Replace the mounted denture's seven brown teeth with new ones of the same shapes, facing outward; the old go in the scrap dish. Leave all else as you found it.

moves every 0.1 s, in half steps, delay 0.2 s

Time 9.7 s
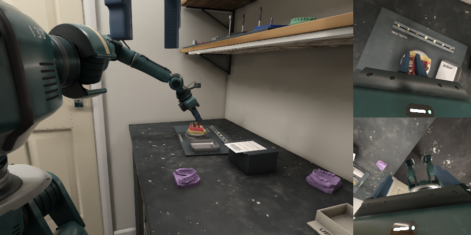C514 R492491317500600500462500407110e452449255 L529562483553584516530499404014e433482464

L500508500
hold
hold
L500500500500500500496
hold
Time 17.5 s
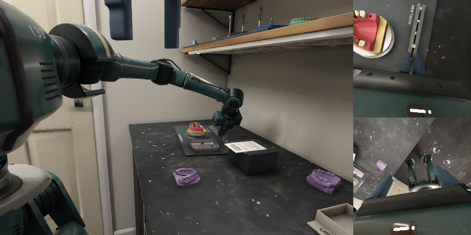C514 R492491317500600500462500407110e452449255 L553573472494584554599499513010e484504452

L491466504500516500500
L485464508500526500500
L480462511500534500500
L477464514500540500500
L474468512500546500500
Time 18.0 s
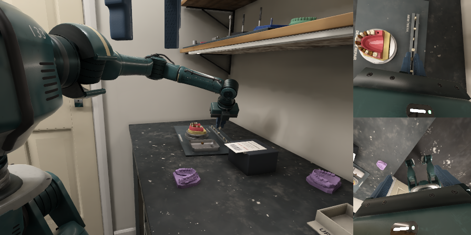C514 R492491317500600500462500407110e452449255 L549563474504584554600499494010e475498458

L472474513500550500500e422468527
L469480516500554500500e415472522
L467488518498556500500e420474517
L467494516498556500500
L469498516500554500500
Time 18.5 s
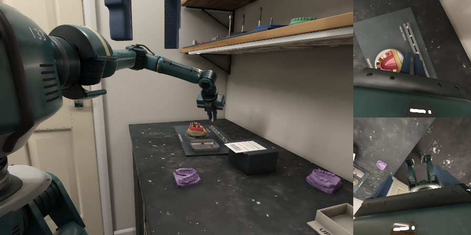C514 R492491317500600500462500407110e452449255 L541557478529584546585499448010e453490464

L466502514500554502500
L470500513500552500500
L472500513500548500500
L476504510500542500500
L480508509500536500500
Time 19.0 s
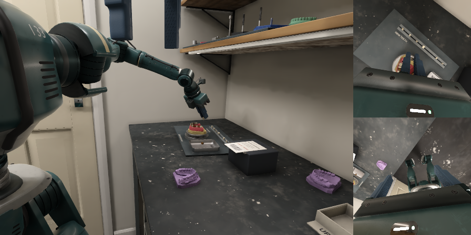C514 R492491317500600500462500407110e452448255 L533557482548584527551499414010e436483464

L483514506500528500500
L489518505500520500500
L493516504
L496512501500504502500
hold
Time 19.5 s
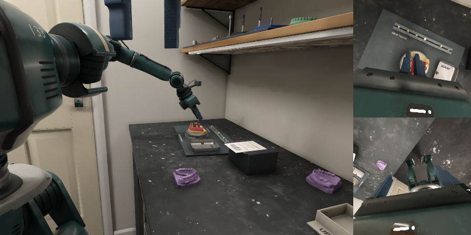C514 R492491317500600500462500407110e452448255 L529560483553583515530499405010e432483464

L500502500
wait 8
L502500500
L502502500
hold
hold
